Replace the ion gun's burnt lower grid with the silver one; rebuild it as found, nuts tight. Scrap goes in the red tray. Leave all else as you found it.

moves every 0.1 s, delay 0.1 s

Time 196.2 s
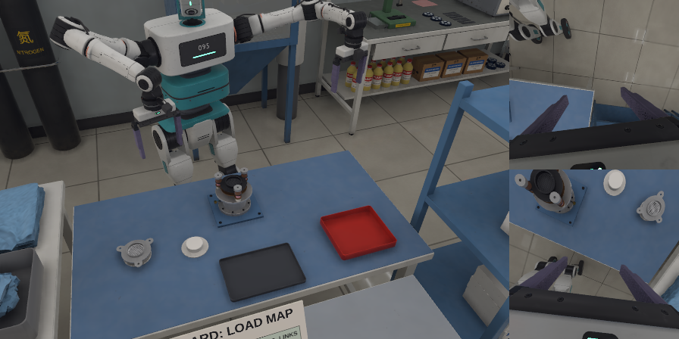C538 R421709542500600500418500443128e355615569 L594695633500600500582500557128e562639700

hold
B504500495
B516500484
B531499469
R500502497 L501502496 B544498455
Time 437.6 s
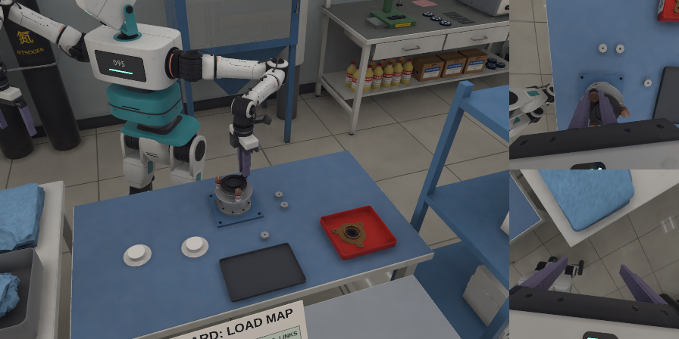C538 R282708572500600500406500535128e267615641 L492730537500600500547500412021e521665606

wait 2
L500501500
L500499501
L500500501
L500501500
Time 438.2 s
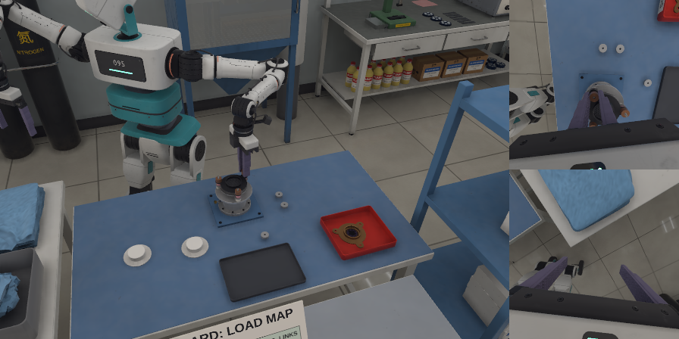C538 R282709571500600500406500535128e267616641 L492730537500600500547500412021e521665606

L500503500
L500503500
hold
hold
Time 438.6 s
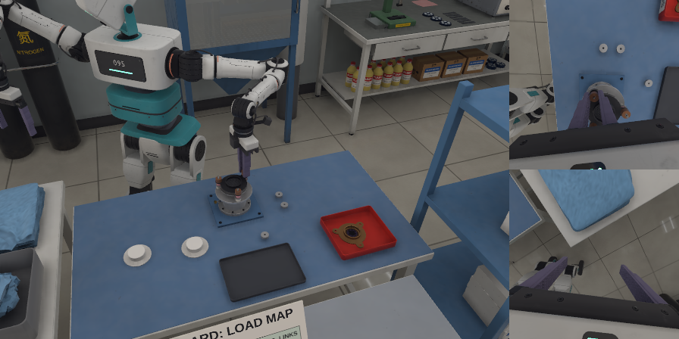C538 R282708571500600500406500535128e267615641 L492731537500600500547500412021e521665606

L500504500
L500507500
L500505500
L500502500
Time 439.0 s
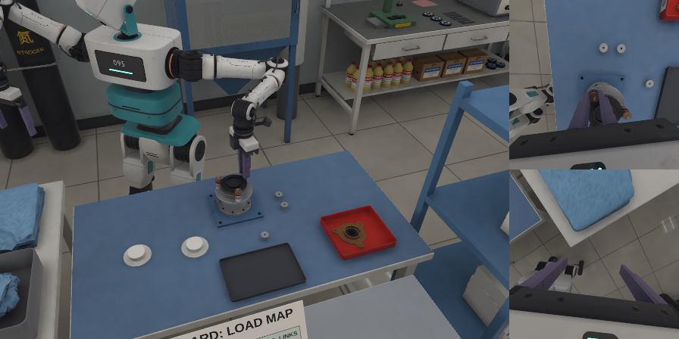C538 R282708572500600500406500535128e267615641 L492733537500600500547500412021e521665606

hold
hold
L500500500500500500523
hold
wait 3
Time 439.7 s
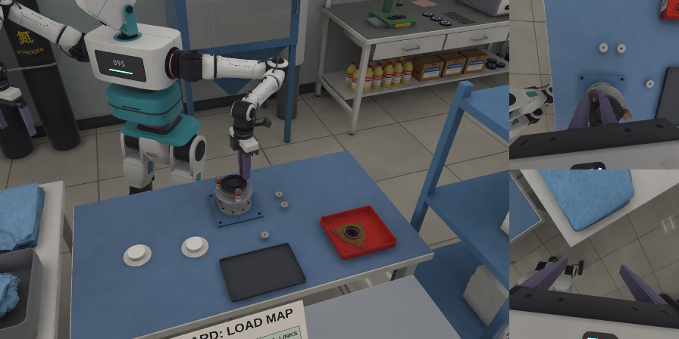C538 R282708572500600500406500535128e267615641 L492733537500600500547500412037e521665606

hold
hold
hold
L500494500
L500484500e500503500
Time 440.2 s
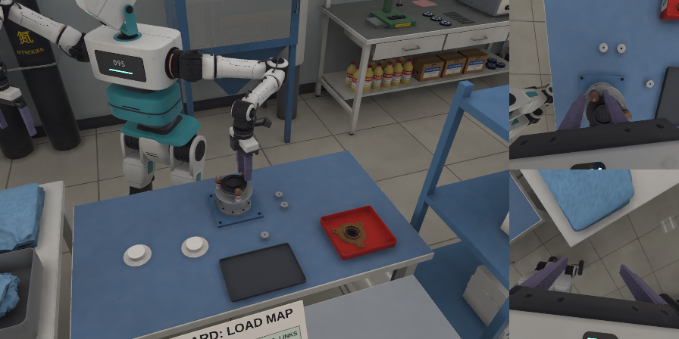C538 R282708572500600500406500535128e267615641 L492732537500600500547500412044e521665606

L507478498500489500500e500503500
L518477494500469500500e500502499
L529483491501456500500e500502497
L535493490501452500500e500501497
